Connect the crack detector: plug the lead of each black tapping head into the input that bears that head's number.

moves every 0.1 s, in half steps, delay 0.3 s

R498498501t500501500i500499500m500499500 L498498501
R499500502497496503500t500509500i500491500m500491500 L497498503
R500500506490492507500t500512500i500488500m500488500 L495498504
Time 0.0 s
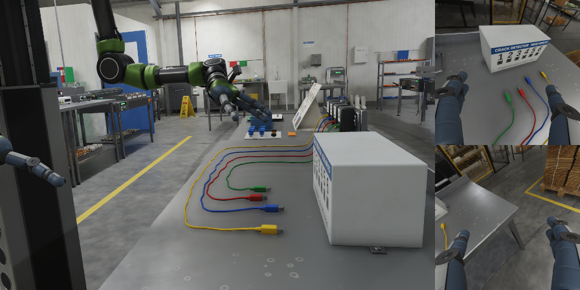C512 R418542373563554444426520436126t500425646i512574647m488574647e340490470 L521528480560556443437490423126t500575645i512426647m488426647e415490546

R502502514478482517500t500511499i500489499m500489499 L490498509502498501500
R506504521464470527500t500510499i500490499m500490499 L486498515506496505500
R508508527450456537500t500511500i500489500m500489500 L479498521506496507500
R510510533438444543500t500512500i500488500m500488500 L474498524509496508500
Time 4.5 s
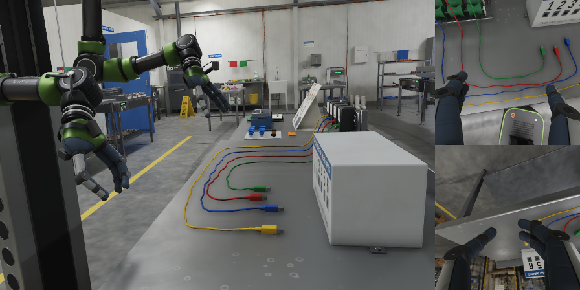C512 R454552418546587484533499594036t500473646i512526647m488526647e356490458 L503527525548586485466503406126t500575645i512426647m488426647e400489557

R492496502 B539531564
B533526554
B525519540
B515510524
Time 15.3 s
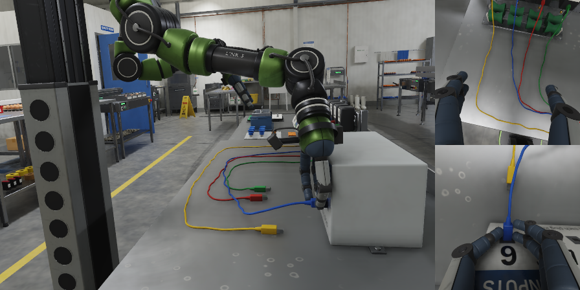C512 R543557401505600505501495600015t500484645i512518647m488515646e464474447 L528528575550587500496502400126t500575645i512426647m488426647e418489572

R447496611498500480500
R447508624498500478500
R448516628497500476500
R450518627499500475500m500501500
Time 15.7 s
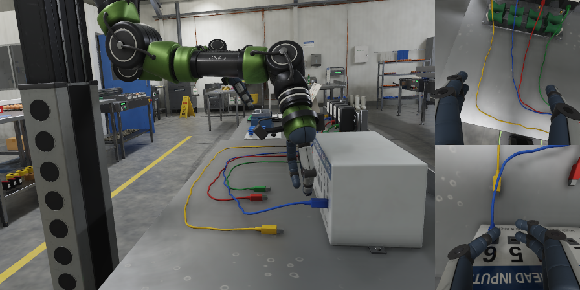C512 R537553414513599504501496600027t500478645i512522647m488521646e448484456 L528528575550587500496502400126t500575645i512426647m488426647e417489572

R448518628499500475500
R448518628499502475500
R448516628499502475500
R449516623499500475500
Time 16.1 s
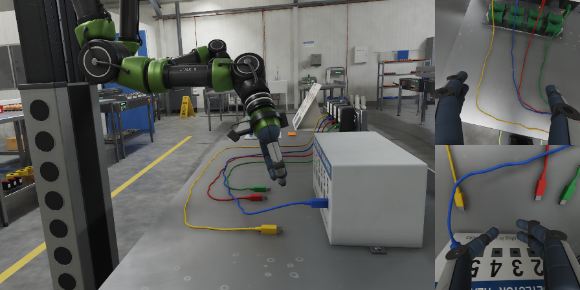C512 R529556437527596502501498600029t500477645i512523647m488523646e429490465 L528528575550587500496502400126t500575645i512426647m488426647e418489572

R455514611498500478500
R462514592499500482500
R474508562
R485506534
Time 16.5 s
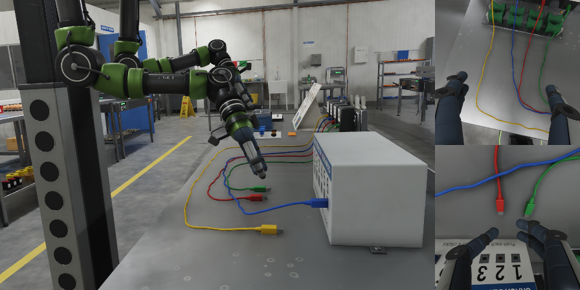C512 R521559458541591499501500600029t500477645i512523647m488523646e414491466 L528528575550587500496502400126t500575645i512426647m488426647e418489572

R493502512501498498500
hold
hold
hold
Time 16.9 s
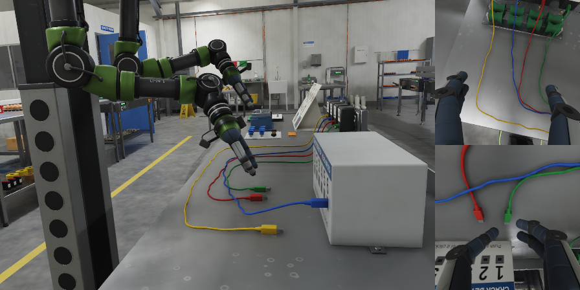C512 R518560467546589499501500600029t500477645i512523647m488523646e411491466 L528528575550587500496502400126t500575645i512426647m488426647e418489572

R500500500501500504500
R504504499501500510500
R508512500502500520500
R512518499501500531500
R515522500500498537500
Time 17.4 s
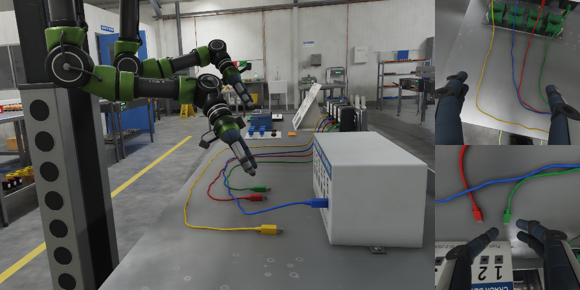C512 R518560467545589500501500600029t500477645i512523647m488523646e412491466 L528528575550587500496502400126t500575645i512426647m488426647e418489572

R516524499502498541500
R515526500503498539500
R512524499502500535500
R508526500502500527500
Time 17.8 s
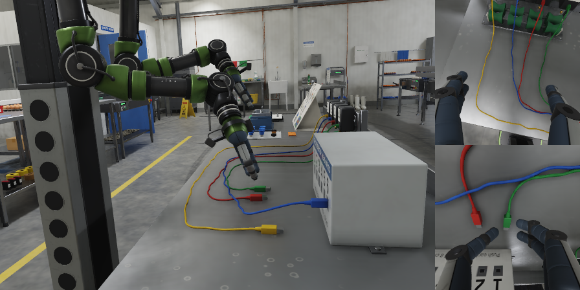C512 R520564466528596501500499600029t500477645i512523647m488523646e424490468 L528528575550587500496502400126t500575645i512426647m488426647e418489572

R504526499501500516500
R499524498
R498518499t500503500i500496500m500497500
R498512501i500495500m500496500
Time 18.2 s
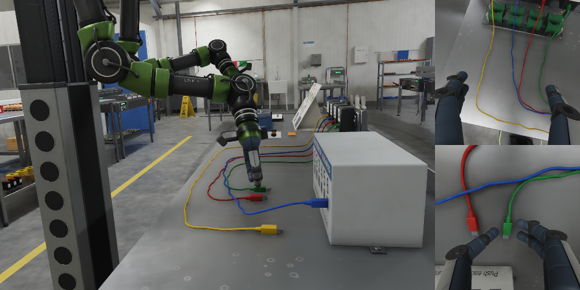C512 R522569466509600502500498600029t500477645i512523647m488523646e436488470 L528528575550587500496502400126t500575645i512426647m488426647e418489572

R500506500t500504500i500495500m500496500
Rt500504500i500495500m500496500
Ri500495500m500496500
Rt500504500i500495500m500496500
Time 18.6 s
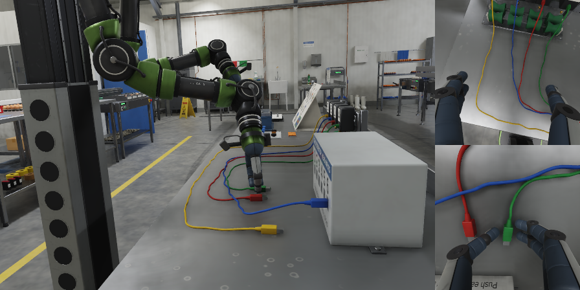C512 R522572466507600502500498600023t500479645i512519647m488520646e438488470 L528528575550587500496502400126t500575645i512426647m488426647e418489572

Rt500504501i500495500m500496500
Ri500495500m500496501
Rt500498500i500500499m500496500
Ri500500499m500495500
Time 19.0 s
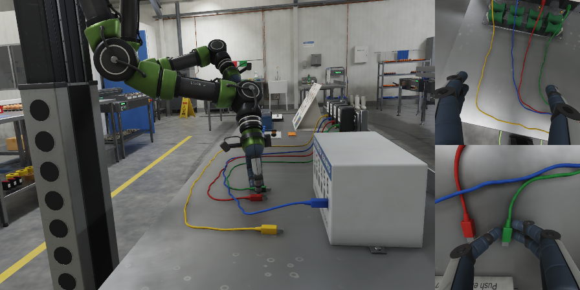C512 R522573466507600502500498600015t500483645i512514647m488516646e438488470 L528528575550587500496502400126t500575645i512426647m488426647e418489572

Rm500494499
Rt500506498i500496499m500497499
Rt500516494i500490496m500493496
Rt500523490i500484493m500487493
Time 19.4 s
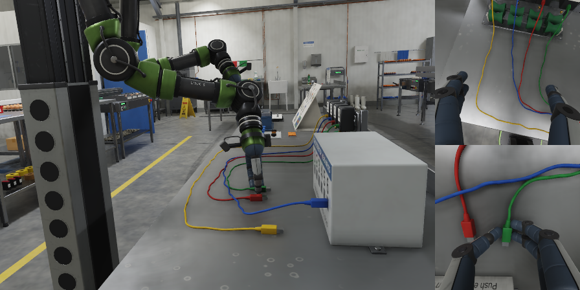C512 R522572466507600502500498600013t500482645i512514646m488512647e438488470 L528528575550587500496502400126t500575645i512426647m488426647e418489572

R498490499t500522489i500483492m500483492
R498478499t500520490
R504456486m500482492
R513434467t500519491i500482492
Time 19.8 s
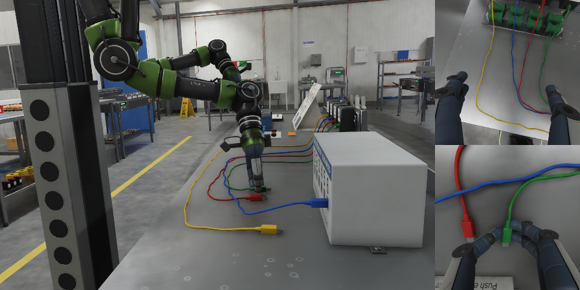C512 R522572466507600502500498600008t500486644i512512646m488512646e438488470 L528528575550587500496502400126t500575645i512426647m488426647e418489572

R524426439501498502500
R534438411502498501500
R543460392503498503500
R547480382
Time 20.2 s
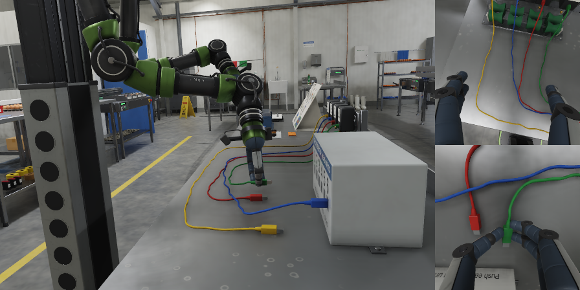C512 R524564463507600502500498600008t500486644i512512646m488512646e436488469 L528528575550587499496502400126t500575645i512426647m488426647e418489572

R549492382502498501500
R547498382502498501500
R544498395
R542496415500498500500
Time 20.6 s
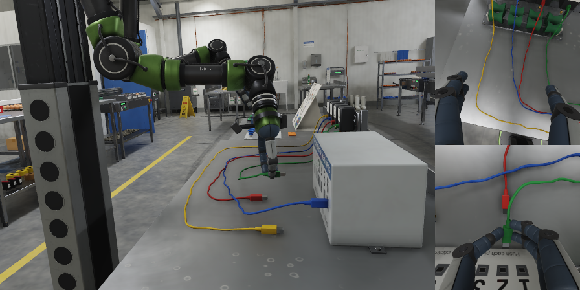C512 R531558445505600504499496600008t500486644i512512646m488512646e444486464 L528528575550587499496502400126t500575645i512426647m488426647e418489572

R534496444
R525496470
R513498488
hold
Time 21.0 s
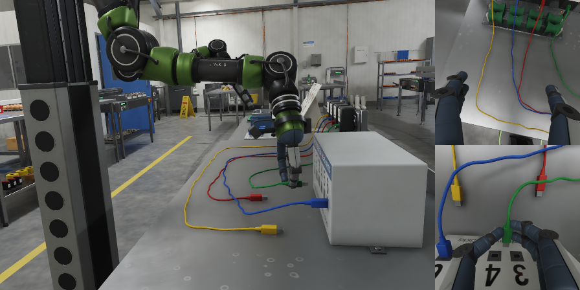C512 R539558427504600506498494600008t500486644i512512646m488512646e454482458 L528528575550587500496502400126t500575645i512426647m488426647e418489572

hold
Rt500518492m500481491
hold
hold
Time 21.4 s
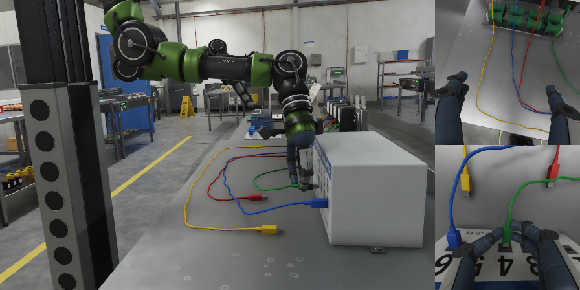C512 R542558424505600506498494600008t500486644i512512646m488512646e457480457 L528528575550587500496502400126t500575645i512426647m488426647e418489572

R498500501502500501500
R499500498504498501500
R503500497506498500500
R506500498
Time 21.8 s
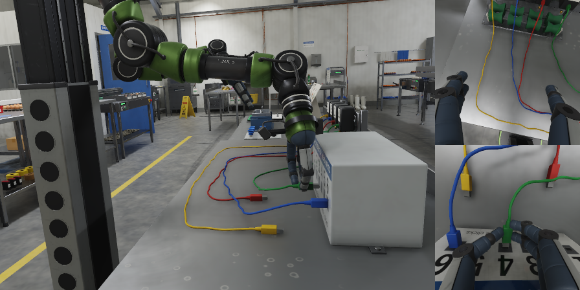C512 R542558424504600506498494600008t500486644i512512646m488512646e457480457 L528528575550587500496502400126t500575645i512426647m488426647e418489572

R510500499
R512498499
R514496498
R514498498
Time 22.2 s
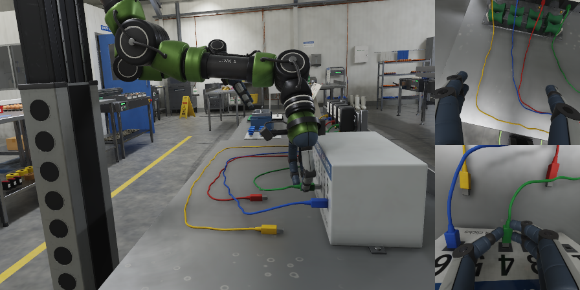C512 R543558424504600509497491600008t500486644i512512646m488512646e458479456 L528528575550587500496502400126t500575645i512426647m488426647e418489572

R516498497
R520496496
R524496495
R522498496
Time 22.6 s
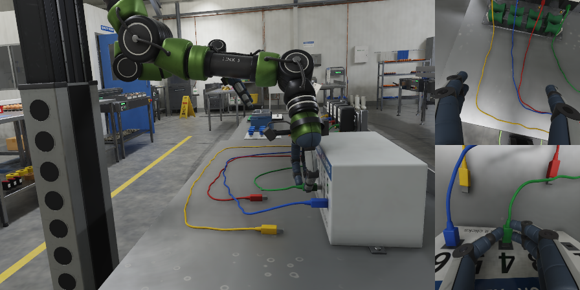C512 R544558424503600509497491600008t500486644i512512646m488512646e461478456 L528527575550586499496502400126t500575645i512426647m488426647e418489572

R526496495
R530494495t500520490i500483492m500483492
R534494494
R502502499500500500500
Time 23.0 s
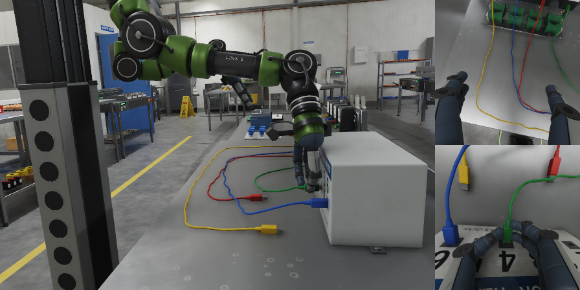C512 R545559424503600509497491600008t500486644i512512646m488512646e463476455 L528527575550586499496502400126t500575645i512426647m488426647e418489572

hold
hold
hold
hold
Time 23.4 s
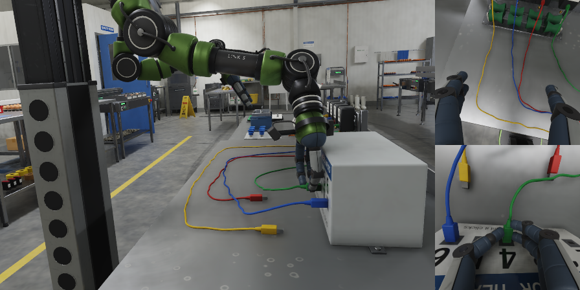C512 R546558423503600509497491600008t500487643i512513646m488512646e464476455 L528528575550586500496502400126t500575645i512426647m488426647e418489572

hold
R494500502
R492500502
R490502503
